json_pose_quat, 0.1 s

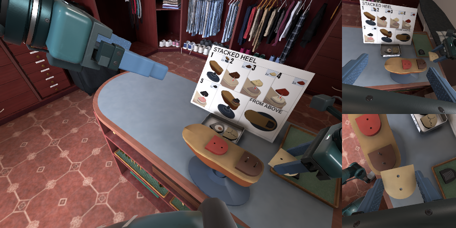R 373 -202 226, 25 32 -91, 80 -60 1, 59. L 349 128 455, 62 -56 -56, -66 -75 1, 110. Base. Camera 109 18 572, 71 16 -69, 22 -97 0
{"right": {"position": [0.373, -0.202, 0.226], "rotation": [0.089, -0.873, -0.440, -0.190], "gripper": 0.059}, "left": {"position": [0.349, 0.128, 0.455], "rotation": [0.173, 0.826, -0.310, 0.438], "gripper": 0.110}, "base": [0.000, 0.000, 0.000]}

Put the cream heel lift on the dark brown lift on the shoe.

{"right": {"position": [0.361, -0.186, 0.218], "rotation": [0.103, -0.840, -0.501, -0.183], "gripper": 0.046}, "left": {"position": [0.350, 0.128, 0.455]}}
